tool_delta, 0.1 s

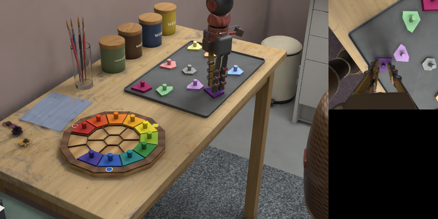R 161 828 1484, -1 100 1, -51 -1 86, 27. Base. Camera 1721, 0 53 85, 100 0 0

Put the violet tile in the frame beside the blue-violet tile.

R500500507500500500500 B500500500
